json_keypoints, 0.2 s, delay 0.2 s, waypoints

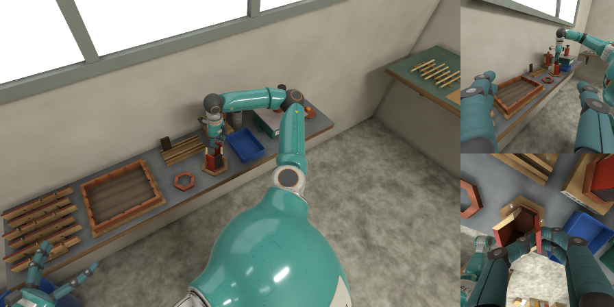R 455 -290 111, 1 -5 -100, 19 -98 5, 1, tips 0 -8 145, 12 10 146, -12 11 146. L 421 334 250, 34 -94 -7, -94 -34 -4, 126, tips 0 75 145, 12 -74 147, -12 -74 147. Base. Camera -31 224 937, 39 -48 -78, -78 -63 0
{"right": {"points": [453.9, -283.7, 230.8, 453.0, -279.7, 110.4, 457.0, -300.6, 111.6], "thumb": [0.0, -7.9, 144.5], "index": [11.5, 10.4, 146.3], "middle": [-11.5, 10.6, 146.0]}, "left": {"points": [379.3, 445.9, 258.8, 352.0, 308.5, 247.5, 489.2, 358.5, 253.3], "thumb": [0.0, 75.2, 145.4], "index": [11.5, -74.1, 146.5], "middle": [-11.5, -74.1, 146.5]}, "base": [0.0, 0.0, 0.000]}

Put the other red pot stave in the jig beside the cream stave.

{"right": {"points": [455.1, -281.8, 221.8, 453.4, -279.0, 101.4, 457.3, -298.6, 102.6], "thumb": [0.0, 20.1, 126.5], "index": [11.5, -15.6, 132.3], "middle": [-11.5, -13.5, 133.9]}, "left": {"points": [379.2, 445.8, 258.8, 352.0, 308.5, 247.6, 489.1, 358.5, 253.3]}, "base": [0.2, 0.2, 0.000]}
